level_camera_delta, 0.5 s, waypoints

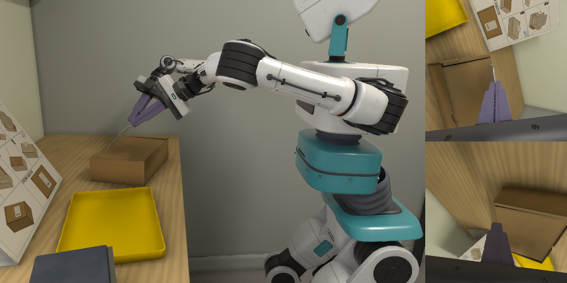R -290 254 1181, -44 75 -49, 89 30 -34, 0. L -228 219 976, -81 58 9, -58 -81 7, 0. Base. Camera 1201, 1 27 96, 100 -3 0

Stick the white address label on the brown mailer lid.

R500500500500500500500 L492507588500501500500 B500500500
